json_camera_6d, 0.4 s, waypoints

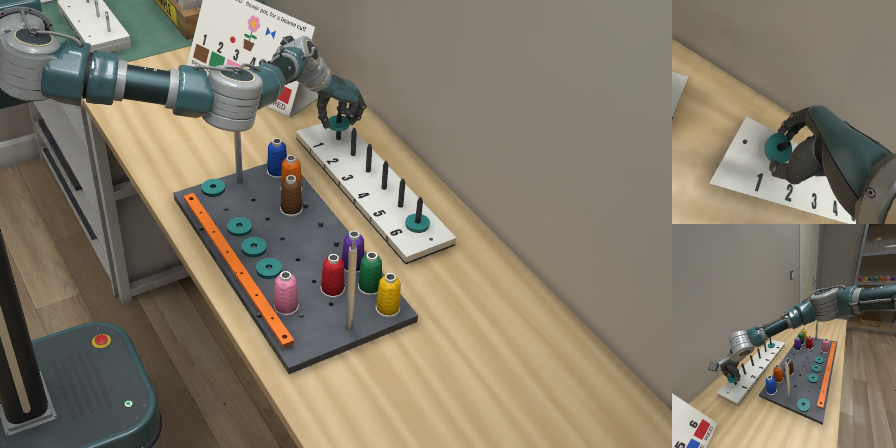R 6 -232 2157, -3 74 67, 92 -25 32, 42, tips 15 18 124, 24 76 126, 6 75 125, -10 42 56, -22 42 51. Base. Camera 2140, 2 -75 -67
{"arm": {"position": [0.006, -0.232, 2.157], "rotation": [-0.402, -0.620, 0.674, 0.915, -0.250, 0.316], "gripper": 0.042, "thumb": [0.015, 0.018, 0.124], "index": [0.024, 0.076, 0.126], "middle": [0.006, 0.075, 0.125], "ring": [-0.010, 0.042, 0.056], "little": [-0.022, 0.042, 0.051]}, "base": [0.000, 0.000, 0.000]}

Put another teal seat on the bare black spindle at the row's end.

{"arm": {"position": [0.004, -0.204, 2.183], "rotation": [-0.402, -0.620, 0.674, 0.915, -0.250, 0.315], "gripper": 0.028, "thumb": [0.016, 0.027, 0.123], "index": [0.023, 0.072, 0.125], "middle": [0.006, 0.072, 0.124], "ring": [-0.011, 0.043, 0.055], "little": [-0.022, 0.042, 0.051]}, "base": [0.000, 0.000, 0.000]}
